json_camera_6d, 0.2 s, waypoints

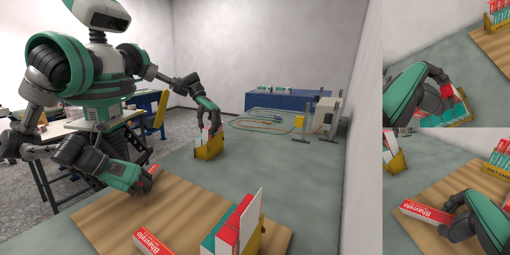R -154 174 568, 18 64 74, 96 5 -28, 24, tips 15 28 124, 23 66 125, 6 66 125, -10 41 57, -22 41 52. L 62 10 716, -6 99 12, -81 -11 57, 23, tips 15 -28 124, 23 -66 125, 6 -66 125, -10 -43 56, -22 -42 51. Base. Camera 376, -5 -94 -33
{"right": {"position": [-0.154, 0.174, 0.568], "rotation": [0.213, -0.763, 0.610, 0.960, 0.047, -0.276], "gripper": 0.024, "thumb": [0.015, 0.028, 0.124], "index": [0.023, 0.066, 0.125], "middle": [0.006, 0.066, 0.125], "ring": [-0.010, 0.041, 0.057], "little": [-0.022, 0.041, 0.052]}, "left": {"position": [0.062, 0.010, 0.716], "rotation": [-0.581, 0.062, -0.812, -0.812, -0.114, 0.572], "gripper": 0.023, "thumb": [0.015, -0.028, 0.124], "index": [0.023, -0.066, 0.125], "middle": [0.006, -0.066, 0.125], "ring": [-0.010, -0.043, 0.056], "little": [-0.022, -0.042, 0.051]}, "base": [0.000, 0.000, 0.000]}

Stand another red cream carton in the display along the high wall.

{"right": {"position": [-0.141, 0.139, 0.543], "rotation": [0.217, -0.760, 0.613, 0.956, 0.039, -0.289], "gripper": 0.009, "thumb": [0.016, 0.036, 0.122], "index": [0.023, 0.063, 0.124], "middle": [0.006, 0.061, 0.123], "ring": [-0.011, 0.042, 0.056], "little": [-0.021, 0.041, 0.051]}, "left": {"position": [0.062, 0.015, 0.717], "rotation": [-0.581, 0.061, -0.812, -0.812, -0.111, 0.572], "gripper": 0.009, "thumb": [0.015, -0.028, 0.124], "index": [0.023, -0.066, 0.125], "middle": [0.006, -0.066, 0.125], "ring": [-0.010, -0.043, 0.056], "little": [-0.022, -0.042, 0.051]}, "base": [0.000, 0.000, 0.000]}
